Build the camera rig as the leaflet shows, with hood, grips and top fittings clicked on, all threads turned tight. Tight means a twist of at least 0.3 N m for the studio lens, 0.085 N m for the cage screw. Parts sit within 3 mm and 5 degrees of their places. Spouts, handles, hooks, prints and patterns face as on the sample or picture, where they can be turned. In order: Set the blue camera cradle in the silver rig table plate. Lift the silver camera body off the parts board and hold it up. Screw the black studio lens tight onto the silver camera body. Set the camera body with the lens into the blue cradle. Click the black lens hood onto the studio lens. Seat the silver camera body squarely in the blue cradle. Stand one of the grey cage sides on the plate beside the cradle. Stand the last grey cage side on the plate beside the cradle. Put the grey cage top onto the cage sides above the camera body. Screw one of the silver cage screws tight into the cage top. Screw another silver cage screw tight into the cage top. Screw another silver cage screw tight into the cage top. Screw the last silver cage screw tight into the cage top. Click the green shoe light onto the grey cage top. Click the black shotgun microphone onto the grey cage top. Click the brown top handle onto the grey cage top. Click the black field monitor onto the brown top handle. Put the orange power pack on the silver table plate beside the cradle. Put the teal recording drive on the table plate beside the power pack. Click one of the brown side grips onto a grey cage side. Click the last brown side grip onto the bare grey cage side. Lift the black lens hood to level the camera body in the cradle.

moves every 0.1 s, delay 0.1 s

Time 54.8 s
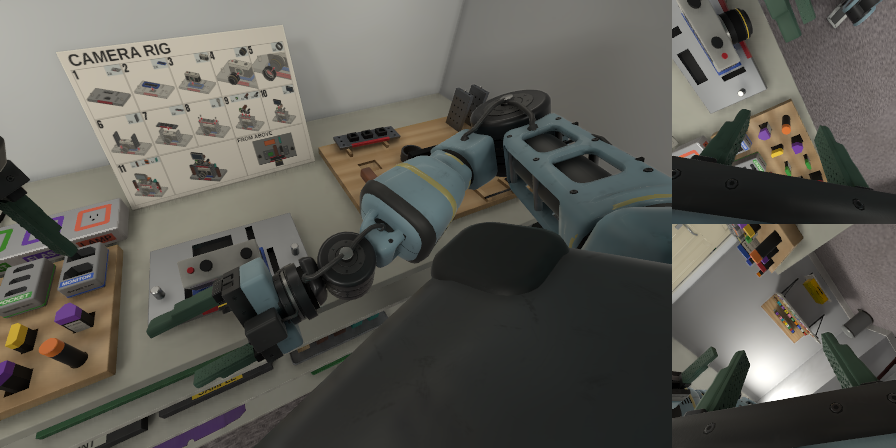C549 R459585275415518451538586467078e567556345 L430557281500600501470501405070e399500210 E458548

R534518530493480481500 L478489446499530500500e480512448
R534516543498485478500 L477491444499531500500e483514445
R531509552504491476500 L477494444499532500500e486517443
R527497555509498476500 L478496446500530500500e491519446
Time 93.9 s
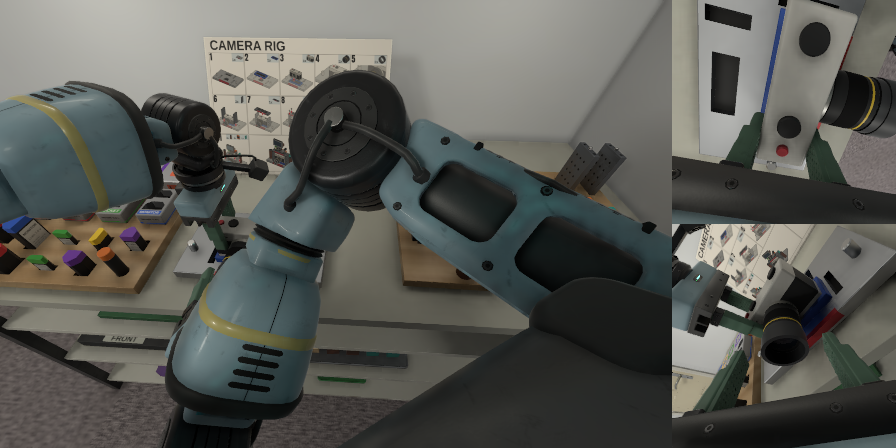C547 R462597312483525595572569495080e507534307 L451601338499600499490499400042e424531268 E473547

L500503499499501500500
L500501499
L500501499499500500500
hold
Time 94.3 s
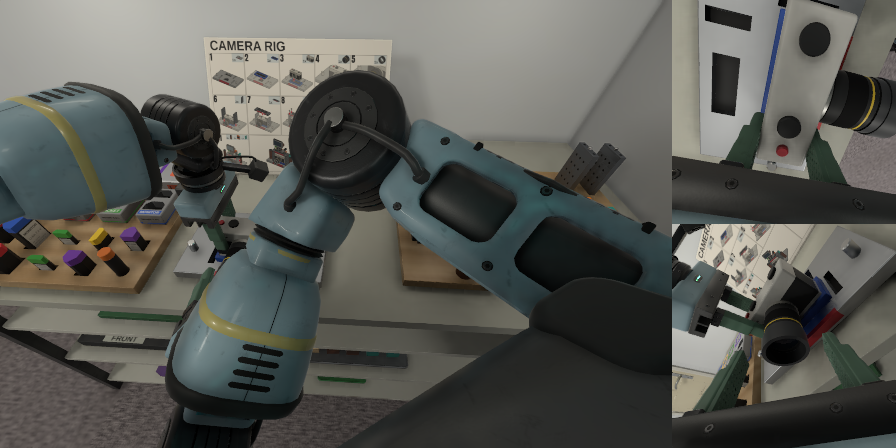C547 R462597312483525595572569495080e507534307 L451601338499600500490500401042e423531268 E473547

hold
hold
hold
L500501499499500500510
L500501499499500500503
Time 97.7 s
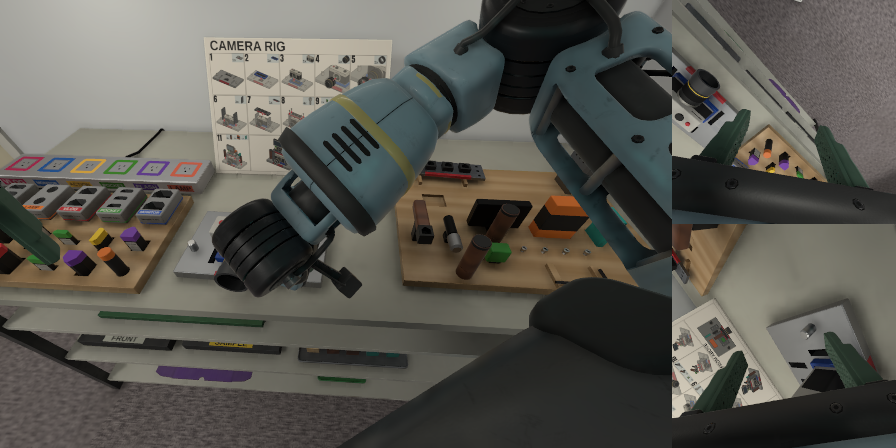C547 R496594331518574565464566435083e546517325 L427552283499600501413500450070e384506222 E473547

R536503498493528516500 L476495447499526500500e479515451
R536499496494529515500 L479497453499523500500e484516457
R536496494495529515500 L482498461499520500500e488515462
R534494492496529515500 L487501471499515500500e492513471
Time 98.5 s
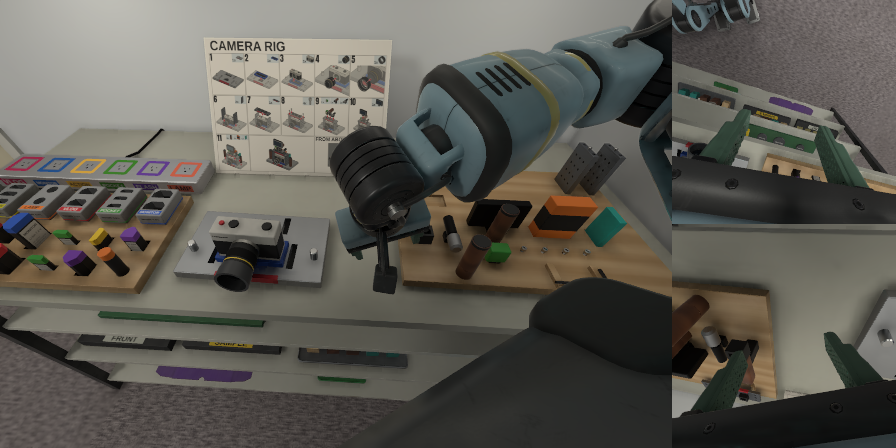C547 R523592326523591536406529485083e583522327 L414552255500600500400500496070e373516192 E473547

R513489489498530511500e522497492
R509487489498531511500
R504485488498531511500
R500483487498532511500
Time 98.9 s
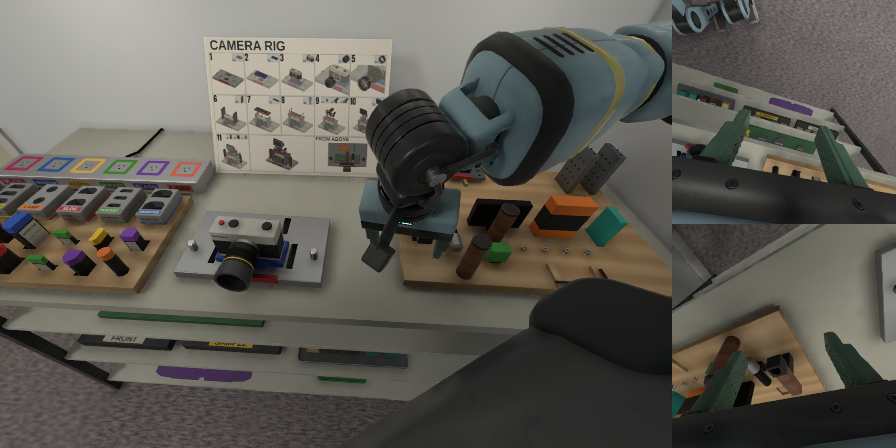C547 R530586321518596522407510535083e594521323 L414552254500600500400500497070e373516192 E473547

R497482486498532510500
R494480485498532509500e504490496
R492477483498532509500e502486495
R490474481498532509500e499485495
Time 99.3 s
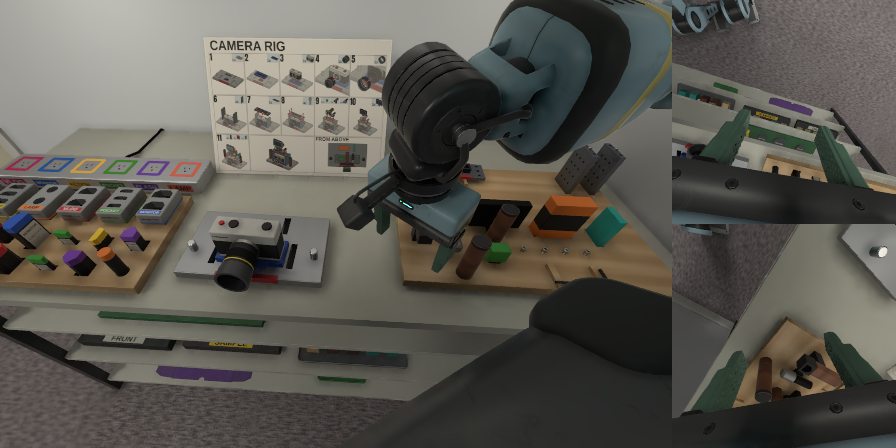C547 R528578315512598513433499574083e597519321 L414552254500600500400500497070e373517192 E473547

R487474479497532508500e495484496
R484474479497532506500e489483498
R481475478497532505500e483488502
R477476476497533505500e479487503
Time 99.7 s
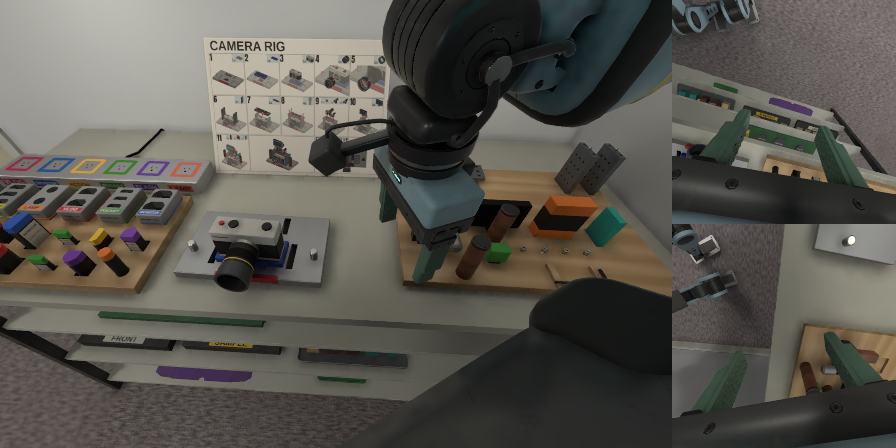C547 R522566306506600506475496597083e595512319 L414552254500600500400500497070e373516192 E473547

R474480475496533504500e474488504
R471485476496532503500e467489504
R469492478497531501500
R471505482497526500500
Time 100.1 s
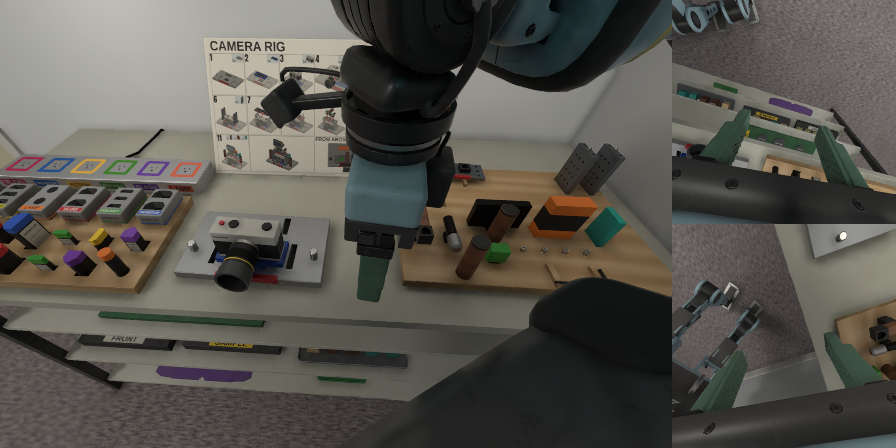C547 R510559296502600501523499597083e584507321 L414552254500600500400500497070e373517192 E473547

R479520487498519500500
R488527493499511501500
R495525497
R499517500
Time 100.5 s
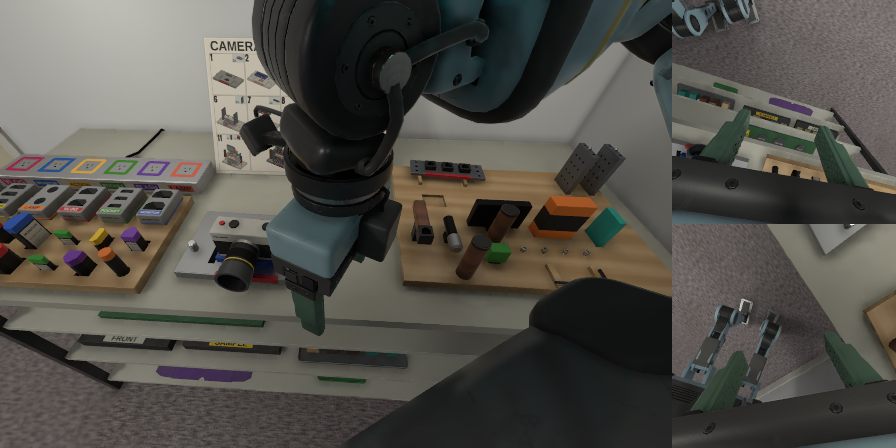C547 R503566291502600499545500589083e573506322 L414552254500600500400500497070e373516192 E473547

R500507500500500500500
R500501500
hold
hold
B499498504
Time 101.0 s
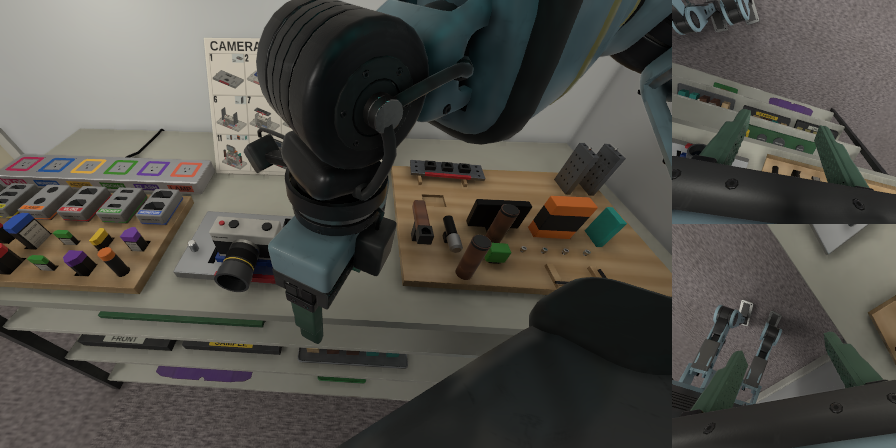C547 R502570291501600499546501589083e572508323 L414552254500600500400500497070e373516192 E473547

B498493515
B496487531
B494480547
B493475559
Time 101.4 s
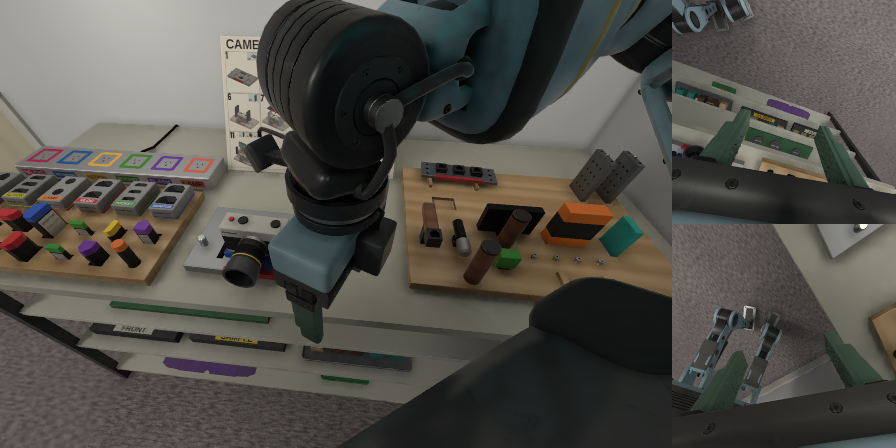C547 R502570291501600499546501589083e572508323 L414553254500600500400500497070e373516192 E473547

B492471566
B492470569
B492471568
B493473561
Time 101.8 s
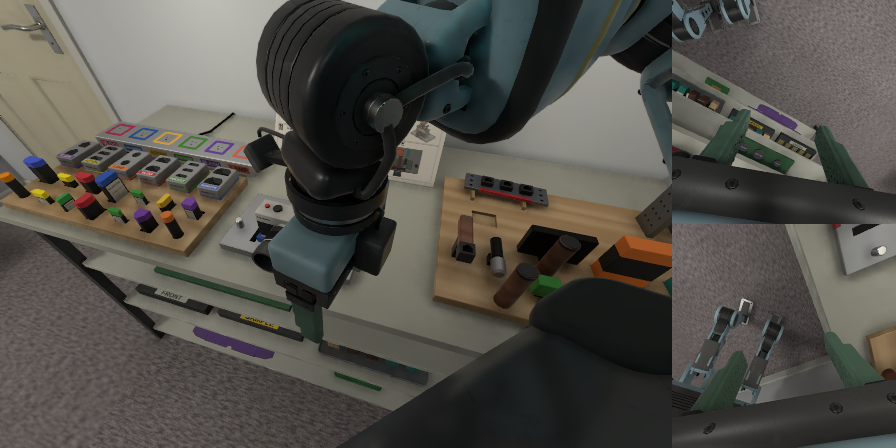C547 R502570291501600499546501589083e572508323 L414552254500600500400500497070e373517192 E473547

B494478550
B496484537
B498491521
hold
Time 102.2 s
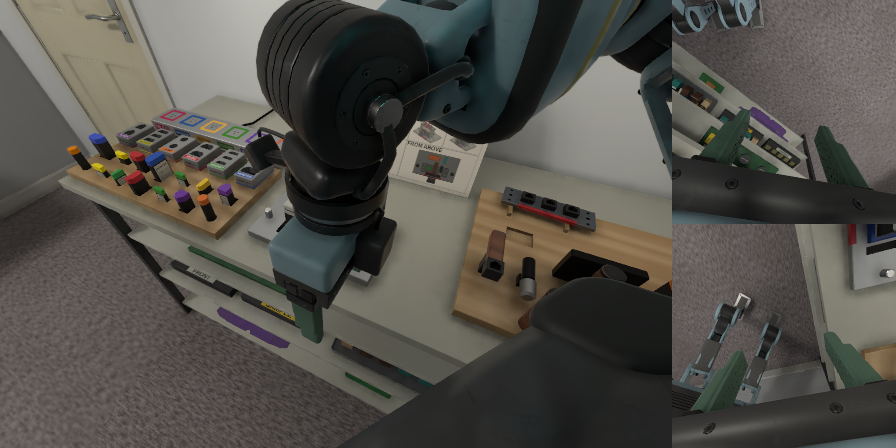C547 R502570291501600499546501589083e572508323 L414552254500600500400500497070e372517193 E473547

hold
hold
hold
hold
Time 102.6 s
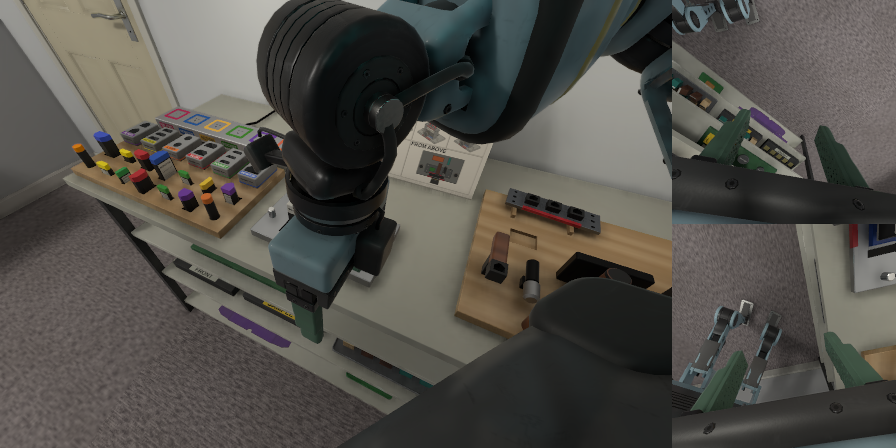C547 R502570291501600499546501589083e572508323 L414552254500600500400500497070e373517192 E473547

hold
hold
R510500507
R523500515
R537500523
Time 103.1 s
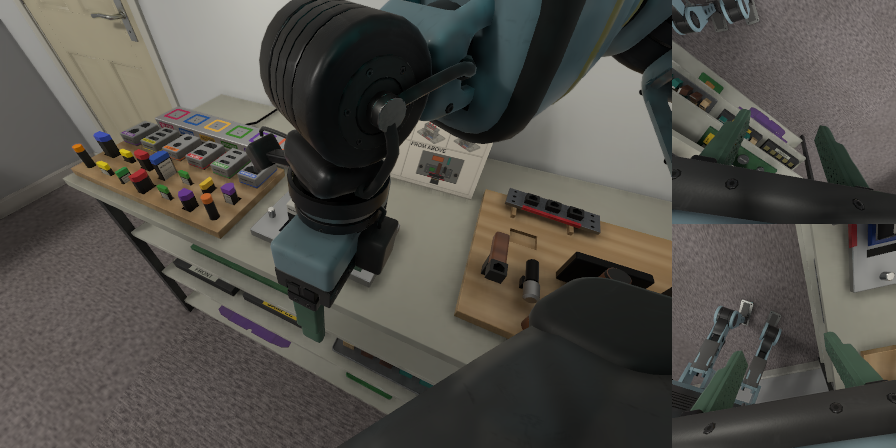C547 R503570291501600499546501589083e574508323 L414552254500600500400500497070e373516192 E473547

R546500528501500500500e557515490
R553501530e564519483
R557501529501500500500e566525477
R560502526e565530471
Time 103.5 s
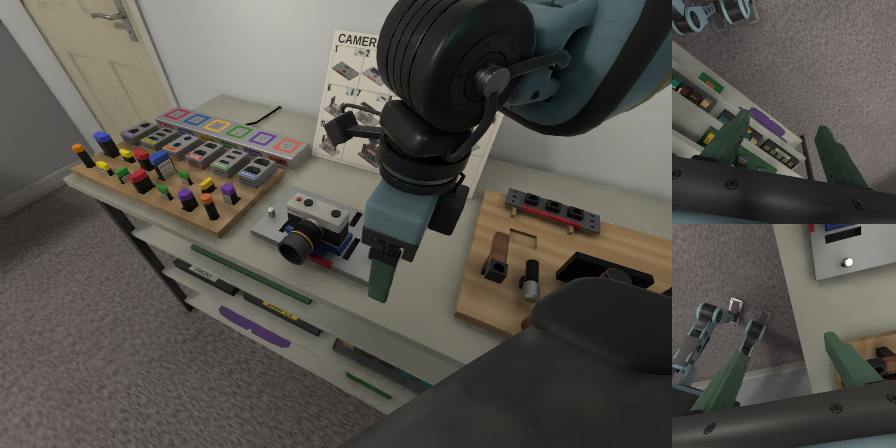C547 R522570303501600499546501589083e598515319 L414552254500600500400500497070e373517192 E473547

R562503523e560531465
R563503521501500499500
R563503519
R564504517501500499500
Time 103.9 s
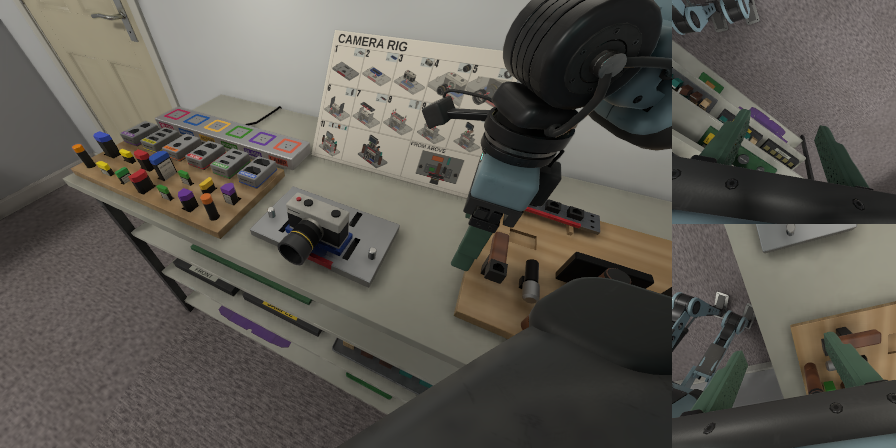C547 R545571312500600498546501589083e624529305 L414552254500600500400500497070e373517192 E473547

R565504515
R565504512501500499500
R566504511e523523452
R565504510e519512453
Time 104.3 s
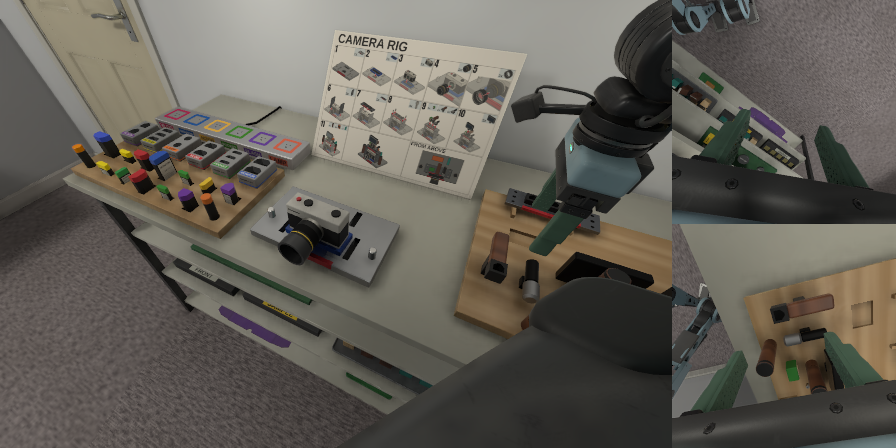C547 R572573318500600499545501589083e640543284 L414553254500600500400500497070e373517192 E473547

R566504509e516500454
R565504509501500499500e512490456 Le500500500
R565503509e508482460
R565503508e505474464
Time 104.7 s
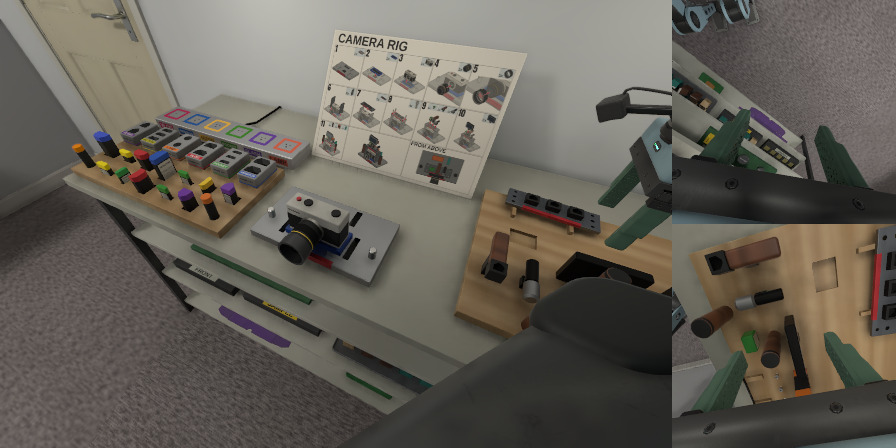C547 R603575323499600499545502589083e647545264 L414552254500600500400500497070e373517192 E473547

R566503507501500499500e502474471
R566504506e501486478
R566504505501500499500e500494488
R566505505501500499500e500499494
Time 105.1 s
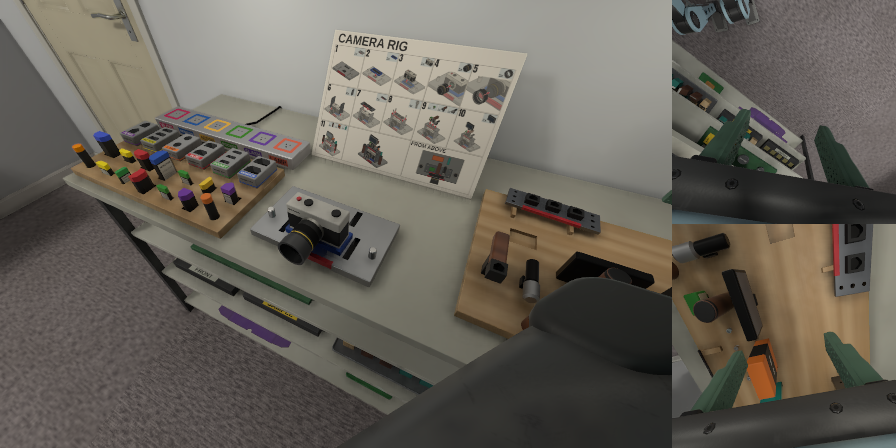C547 R631577325499600499545501589083e648536252 L414552254500600500400500497070e373517192 E473547

R565506504e500500501
R562506504e500500507
R558506504e499500510
R550505504e499501514
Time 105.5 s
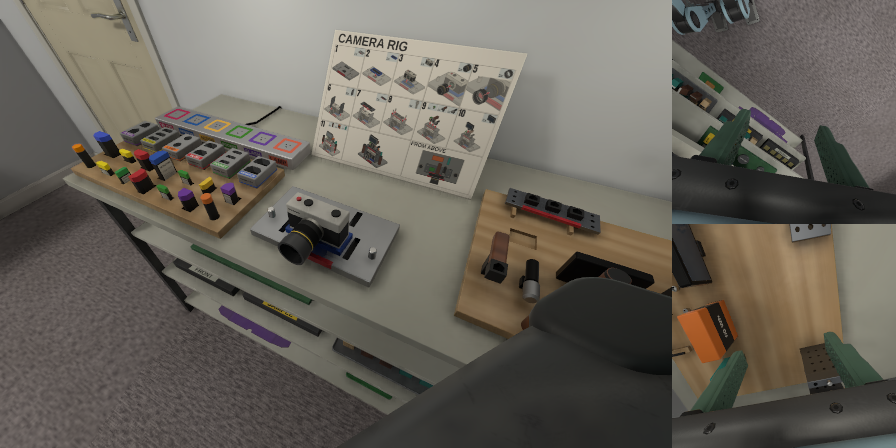C547 R659579326499600499545501589083e648536251 L414552254500600500400500497070e373517192 E473547

R540504504
R529504504
R520505503
R510504502
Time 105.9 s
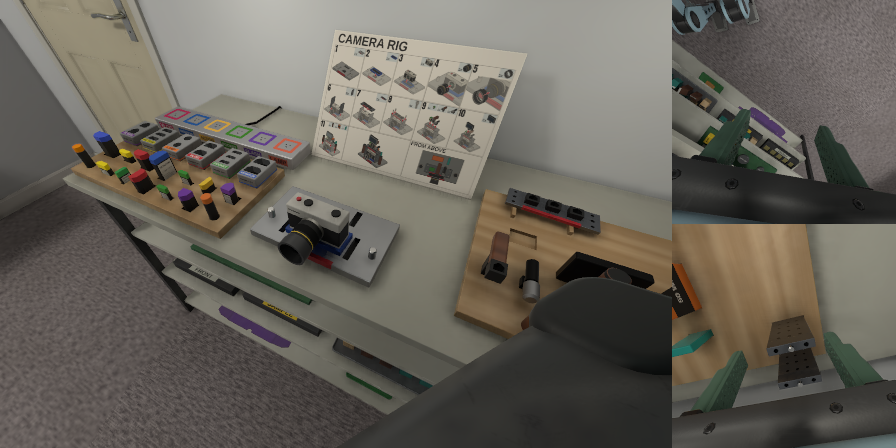C547 R677581327499600499545501589083e647536257 L414552254500600500400500497070e373517192 E473547

hold
R500500501
hold
R500501500
R499509499499500499500
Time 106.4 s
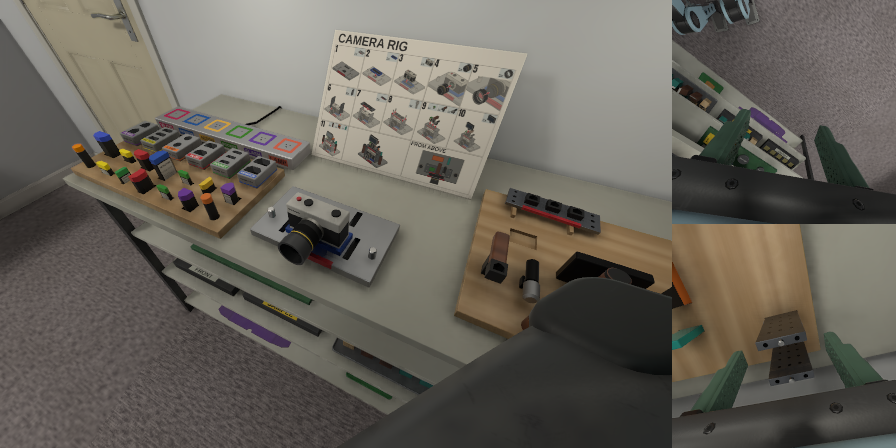C547 R679582328500600499545501589083e647536258 L414552254500600500400500497070e373516192 E473547

R498518497498500499500
R499523498
R500524499
R500520500e501507500
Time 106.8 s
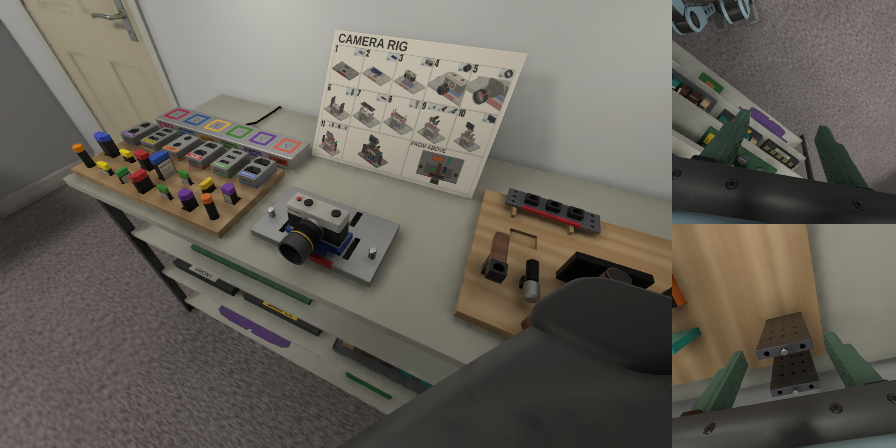C547 R679588327501600498545502589083e648536257 L414552254500600500400500497070e373516192 E473547

R500514500
R500507501
hold
hold
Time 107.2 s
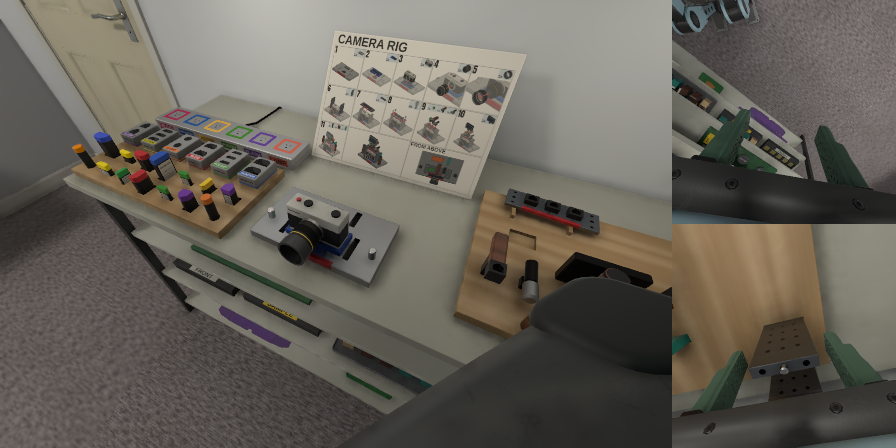C547 R679595327501600498545502589083e648539257 L414553255500600500400500497070e373517192 E473547

R500500500500500500460
R500500500500500500460
R500500500500500500460
R500500500500500500460
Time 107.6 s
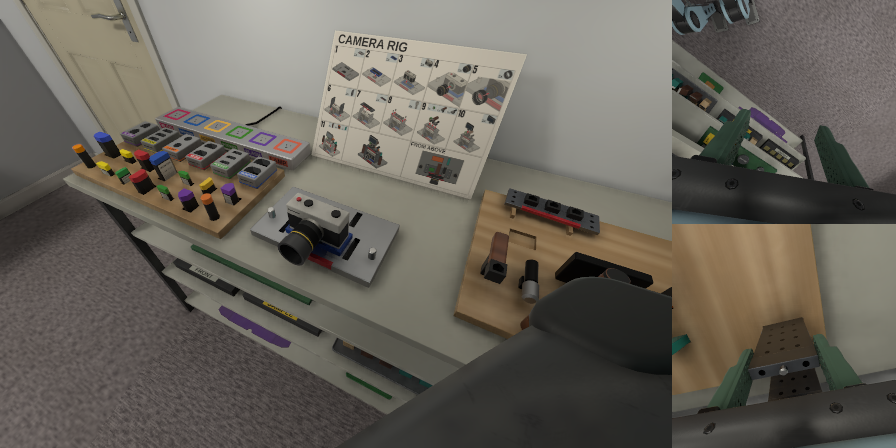C547 R679595327501600498545502589060e648539257 L414553255500600500400500497070e373517192 E473547

R500500500500500500490
R500500500500500500490
R500500500500500500490
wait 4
R500487500
R498474500
R489465505
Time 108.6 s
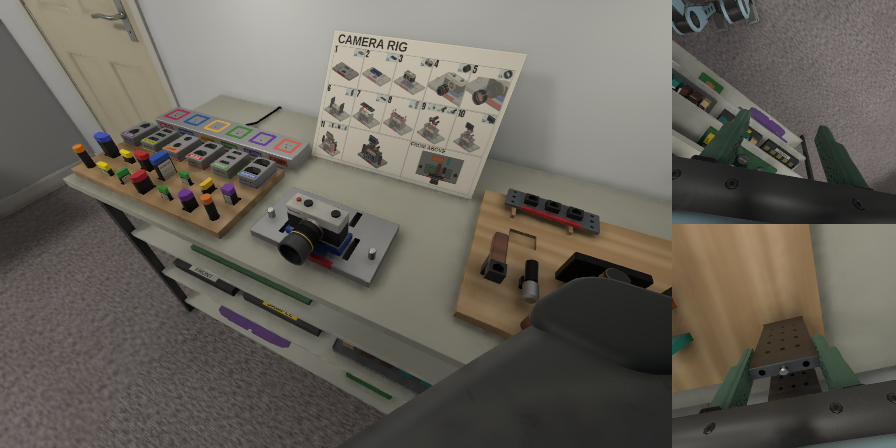C547 R679591327501600498545502589060e647538257 L414553255500600500400500497070e373517192 E473547

R477463513e499496510
R462476524e498500516
R450491531e497502519
R445498533e496502523
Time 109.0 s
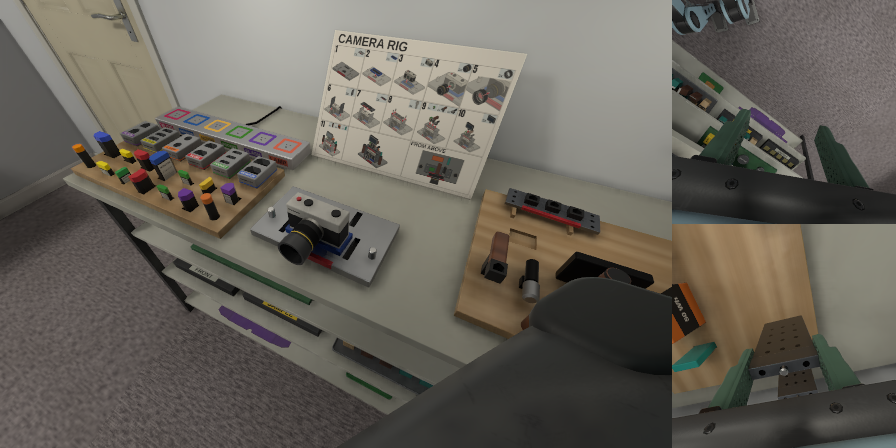C547 R667579334501600498545502589060e647536260 L414552254500600500400500497070e373516192 E473547

R445499533500500501500e494504527
R445499533
R444499533
R444499533
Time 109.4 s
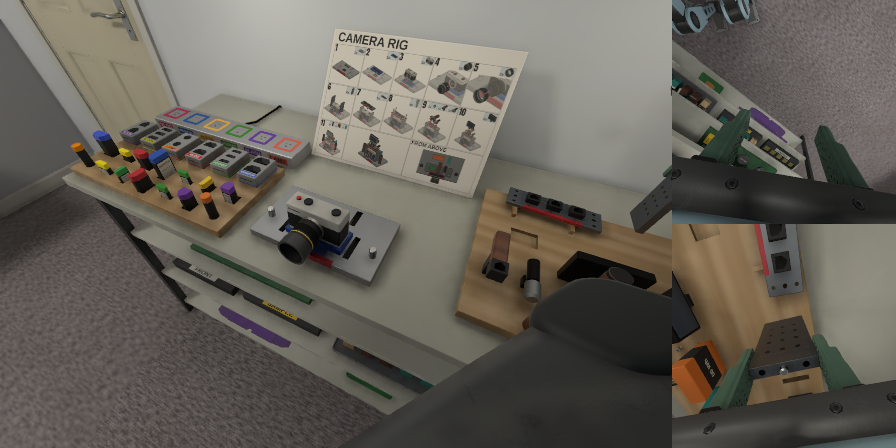C547 R643578348501600498545502589060e645537272 L414552254500600500400500497070e373516192 E473547

R445499533500500501500
R445499533
R444499531
R442497529e477505538
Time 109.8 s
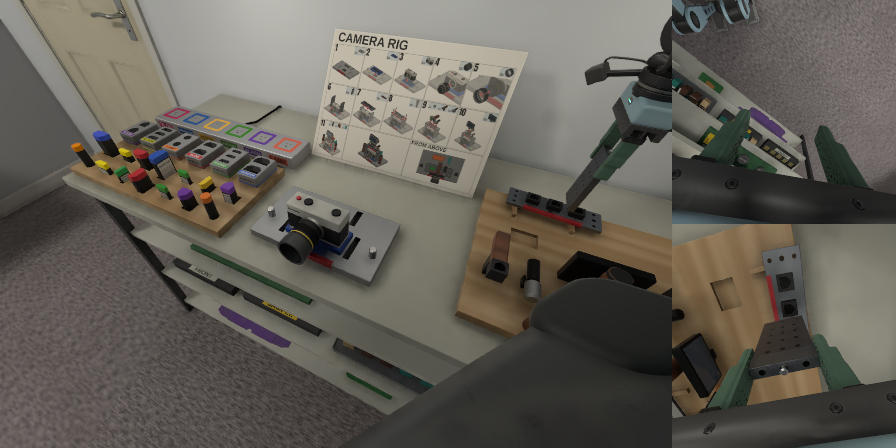C547 R622578361501600498545502589060e638539288 L414552254500600500400500497070e373516192 E473547

R441496526e473502538
R440495523500500501500e471501535
R440495521
R439493520
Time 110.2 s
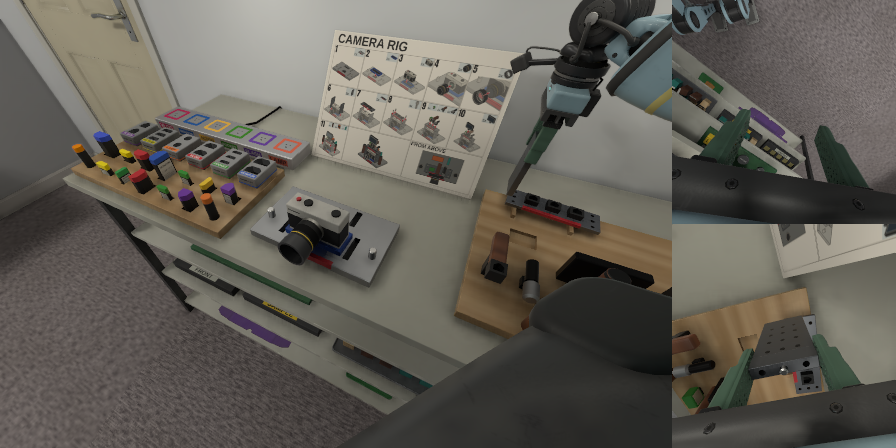C547 R596578372501600498545502589060e626542305 L414553254500600500400500497070e373517192 E473547

R439493520
R439494519
R439494518
R438492514500501501500
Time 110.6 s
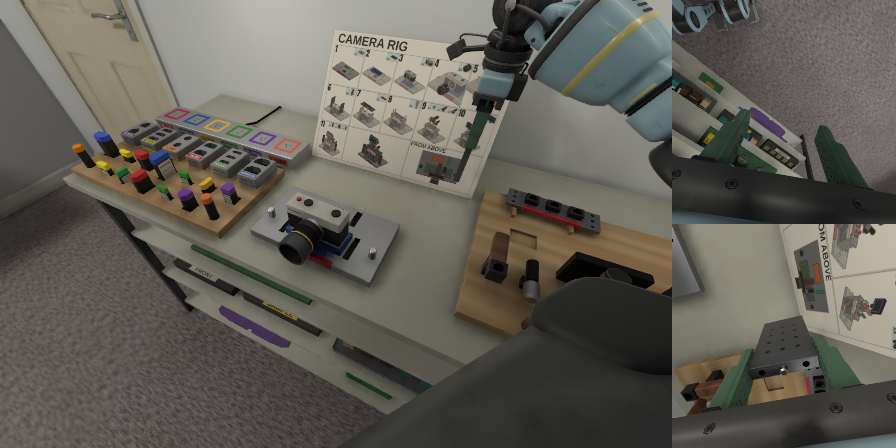C547 R567575382501600498545501589060e609542319 L414552254500600500400500497070e373516192 E473547

R437490509
R436488503e457485515
R437487499e457482512
R437485496e457481508
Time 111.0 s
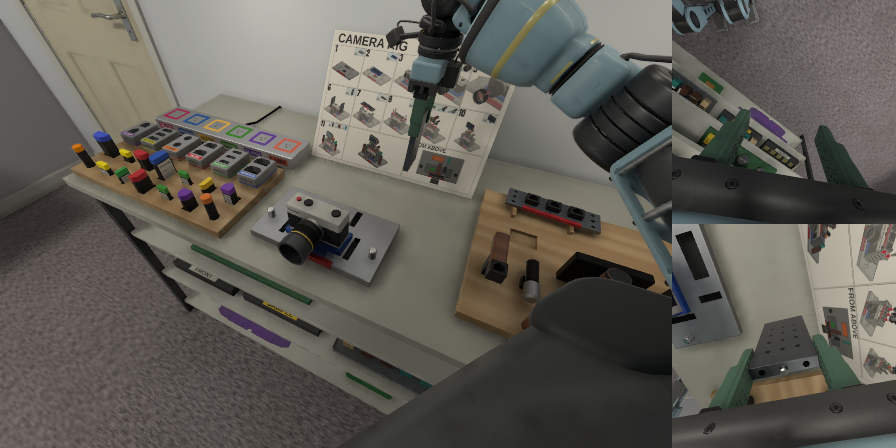C547 R543571385500600498546501589060e588538327 L414552254500600500400500497070e373516192 E473547

R437486494e455483505
R439484490
R441483484
R443481477e463484497 Le500500501
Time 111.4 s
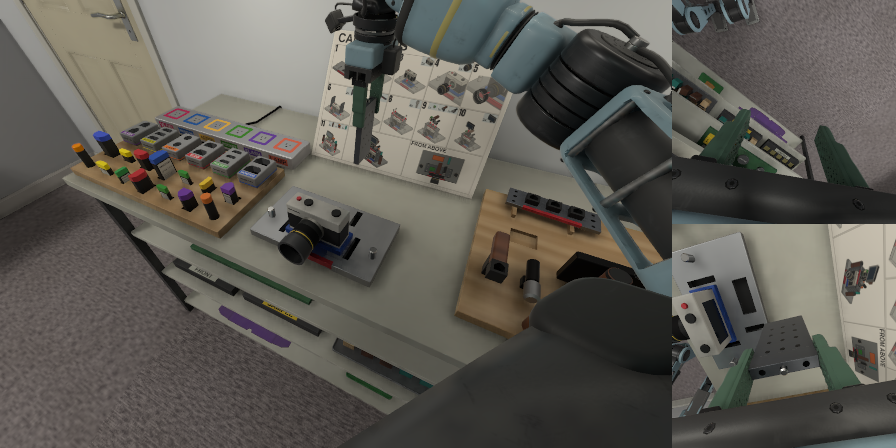C547 R513563381501600499546500589060e569531330 L414552254500600500400500497070e373516192 E473547

R446480470e467482495
R449482465e471482494
R451490464e473487493
R456509467e478498496
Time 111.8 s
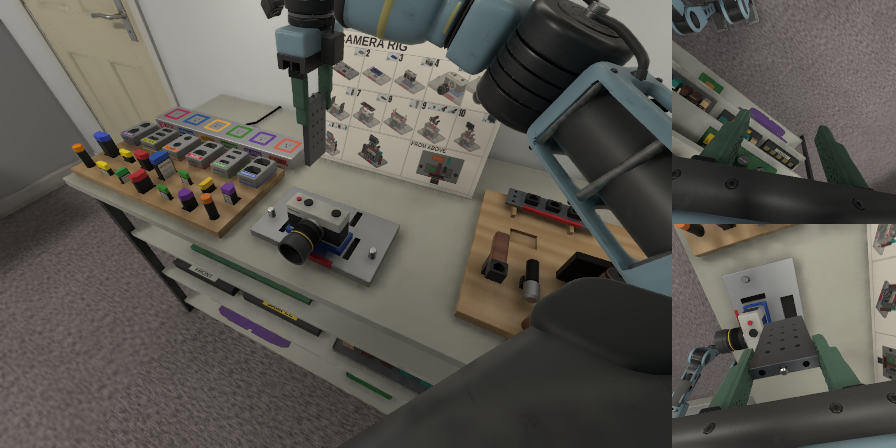C547 R493557370501600500547500588060e554524328 L414552254500600500400500497070e373517192 E473547

R464531473e487512499
R476547482
R488551490
R495548496499501501500
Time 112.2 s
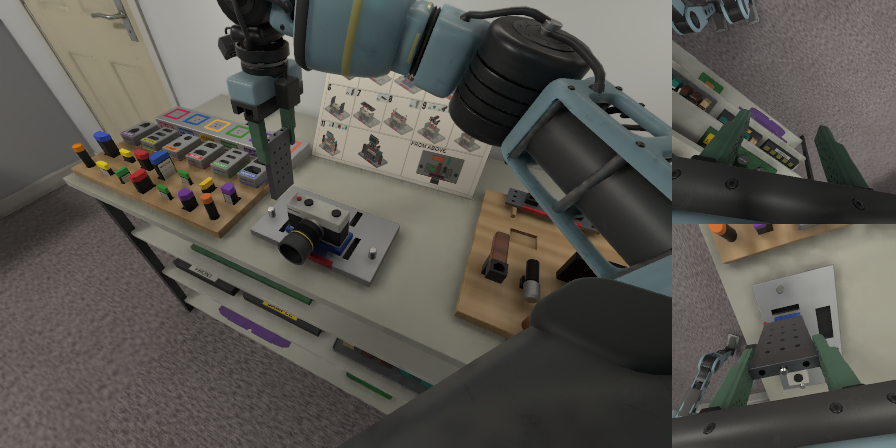C547 R476571358501600500546499589060e546527328 L414552254500600500400500497070e373517192 E473547

R498540498
R500530499500500500500
R500521500
R500511501
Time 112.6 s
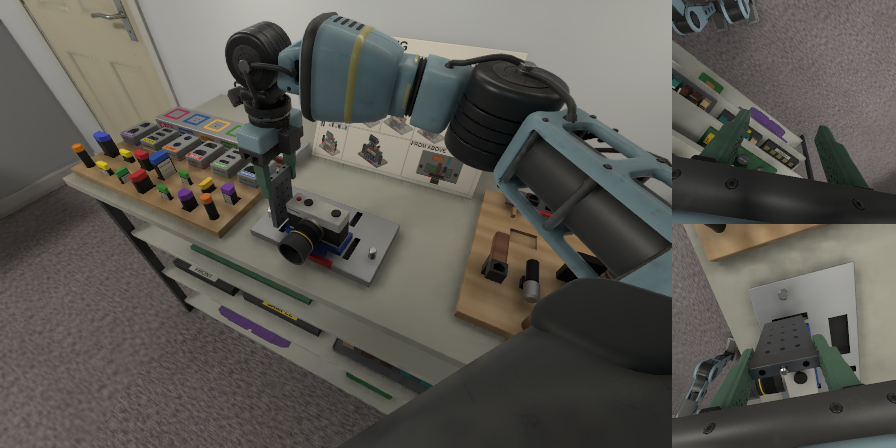C547 R476587357500600500547500588060e548537329 L414552254500600500400500497070e373517192 E473547

hold
hold
hold
R501499501500500499500
R502501503501501497500
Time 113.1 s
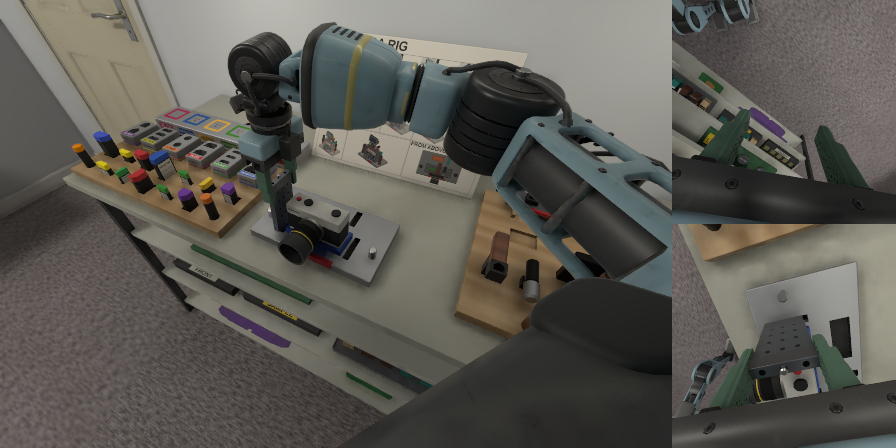C547 R476589357500600500547500588060e548538329 L414552254500600500400500497070e373517192 E473547

R503502503502501497500
R502502502501500498500
R501502501
R500503500
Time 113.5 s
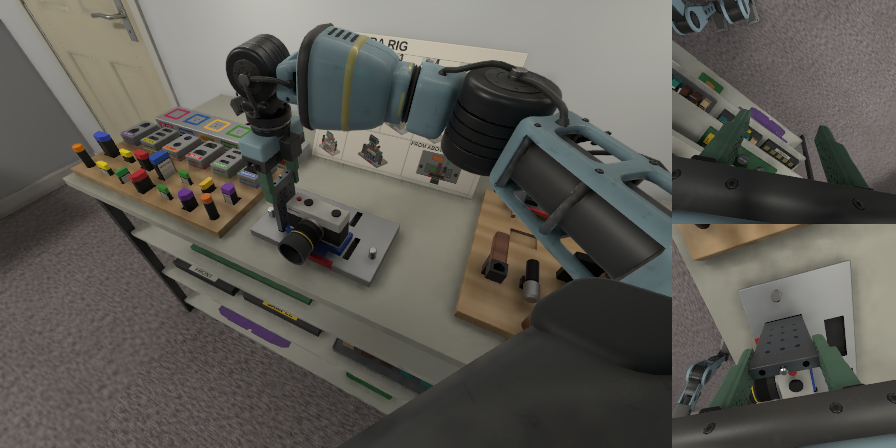C547 R476590358504600501547497588060e547538329 L414552254500600500400500497070e373517192 E473547

R500504500
R500505500
R500505500
R500505500
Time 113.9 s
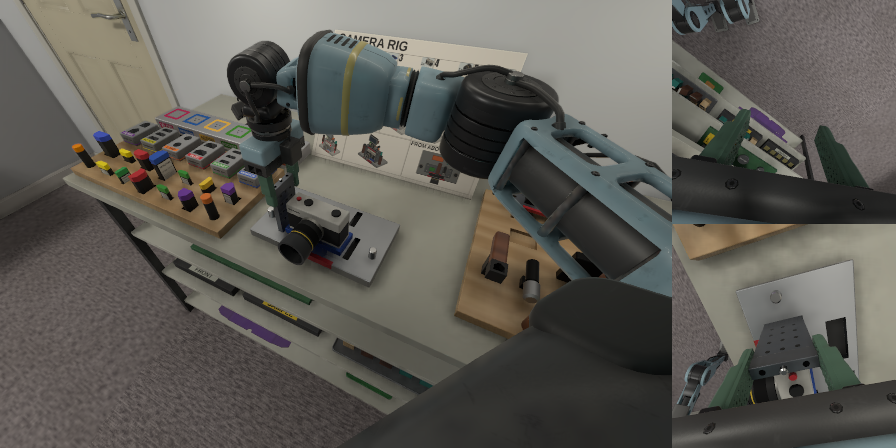C547 R476592358504600501547497588060e546539329 L414552254500600500400500497070e373517192 E473547

R500505500
R500505500
R500504500
R500505500
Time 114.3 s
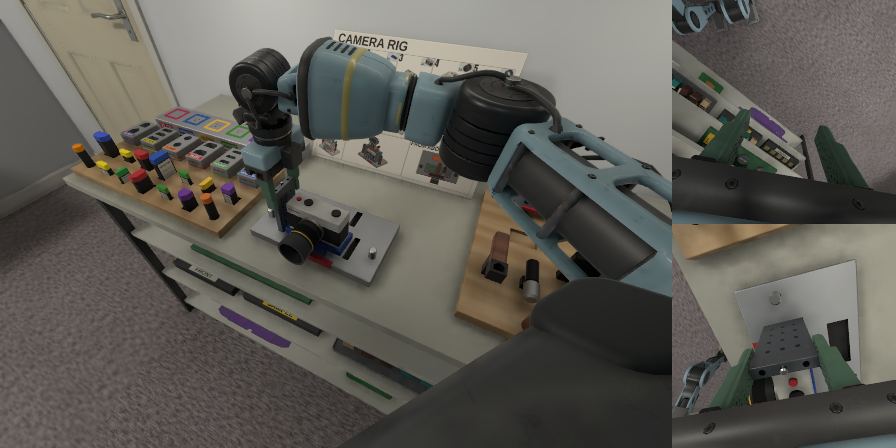C547 R476594359504600501547497588060e546540329 L414552254500600500400500497070e373517192 E473547

R500508500
R500500500
hold
hold
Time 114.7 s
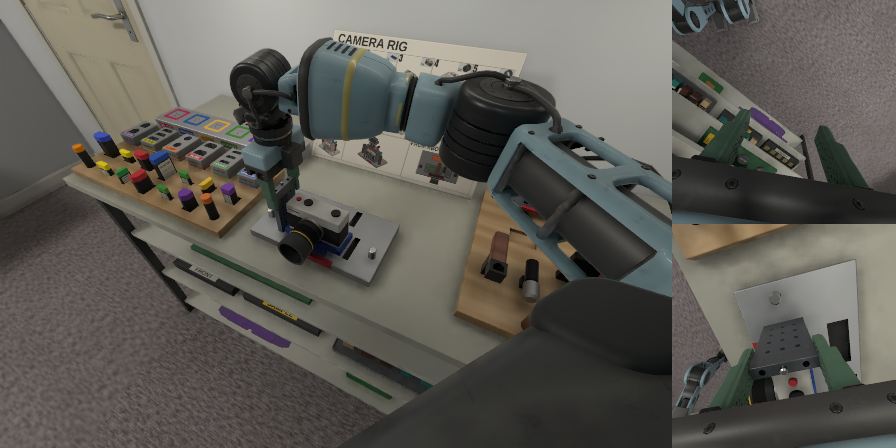C547 R476594359503600501547497588060e546540329 L414552254500600500400500497070e373517193 E473547

hold
hold
hold
R500500500500500500525
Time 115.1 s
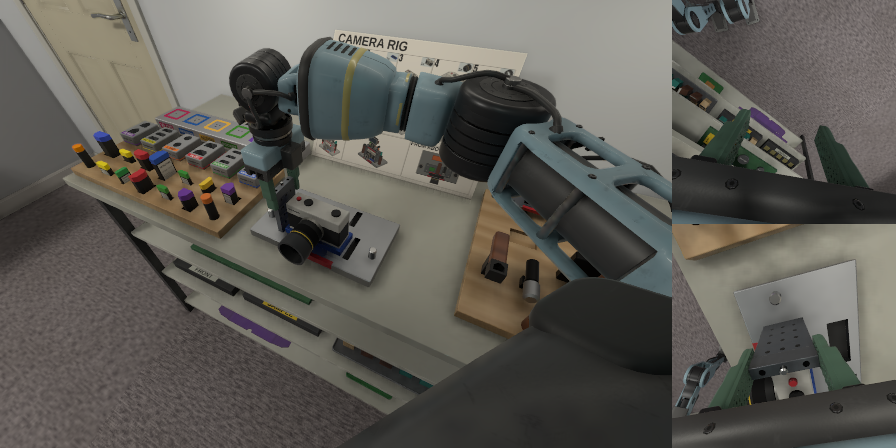C547 R476594359503600501547497588060e546540329 L414552254500600500400500497070e373517192 E473547

hold
hold
hold
hold
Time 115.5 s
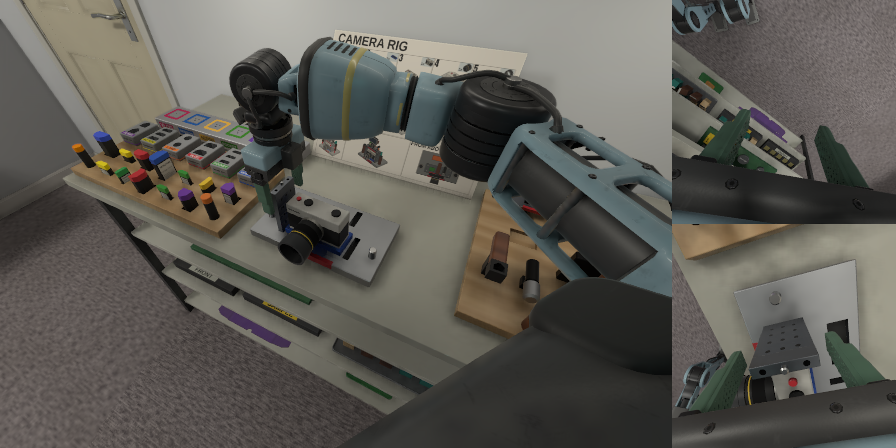C547 R476594359503600501547497588085e547540329 L414552254500600500400500497070e373517192 E473547

R500492500
R500479500
R503464499
R508455497
